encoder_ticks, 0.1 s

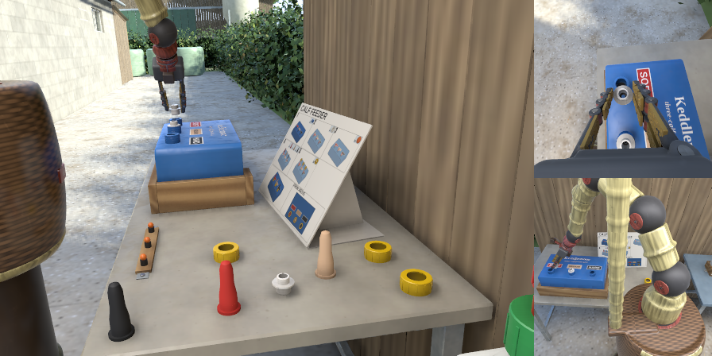R joints -44 36 24 91 95 21 53, 477 563 1015, 8 58 -81, 99 -15 -1, 40. Torso joints 406. Camera 381 -933 1197, 25 92 -29, 96 -27 -4
1553,2462,2325,3087,3124,2290,2654,40,406

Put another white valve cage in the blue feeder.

1539,2486,2308,3070,3109,2282,2682,34,406
